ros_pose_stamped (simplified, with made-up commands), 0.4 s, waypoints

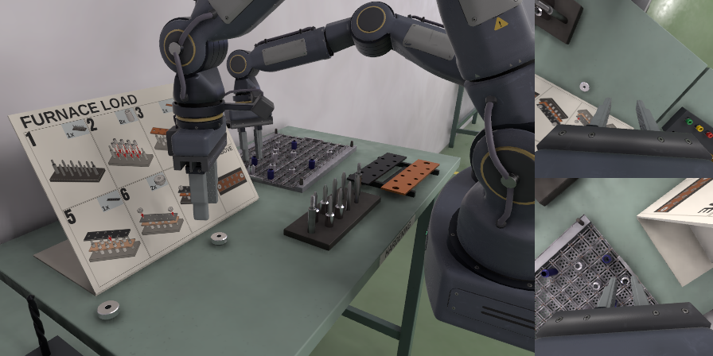R 642 -117 62, -17 12 -98, 58 82 0, 25. L 459 291 146, 0 0 -100, -40 92 0, 44. Base. Camera 100 716 418, 47 -79 -39, -86 -51 -1
right_pose: {position: {x: 0.6420, y: -0.1175, z: 0.0616}, orientation: {x: -0.302, y: -0.948, z: -0.034, w: 0.099}}
right_gripper: {position: 0.0250}
left_pose: {position: {x: 0.4591, y: 0.2914, z: 0.1462}, orientation: {x: 0.203, y: -0.979, z: 0.002, w: 0.000}}
left_gripper: {position: 0.0441}
base: {forward: 0.0000, left: 0.0000, turn_left: 0.000}

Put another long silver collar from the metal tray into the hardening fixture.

right_pose: {position: {x: 0.6427, y: -0.1160, z: 0.0311}, orientation: {x: -0.302, y: -0.947, z: -0.033, w: 0.102}}
left_pose: {position: {x: 0.4594, y: 0.2915, z: 0.1460}, orientation: {x: 0.203, y: -0.979, z: 0.002, w: 0.001}}
base: {forward: 0.0000, left: -0.0001, turn_left: 0.000}
